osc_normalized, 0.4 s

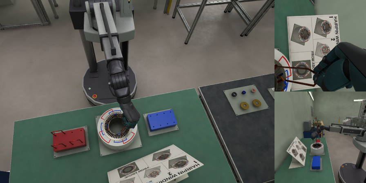R 805 97 259, 42 -35 -83, 64 77 0, 0, tips 15 39 121, 22 53 121, 7 51 123, -8 28 68, -16 29 60. Base. Camera 1055 54 1081, -46 12 -88, 12 99 7

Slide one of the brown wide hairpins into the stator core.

[-0.004, -0.001, -0.114, 0.000, 0.000, 0.000, 1.00, 0.000, 0.000, 0.000, 0.000, 0.000, 0.000, 0.000, 0.000, 0.000, 0.000, 0.000, 0.000, 0.000, 0.000, 0.000, 0.000, 0.000, 0.000]
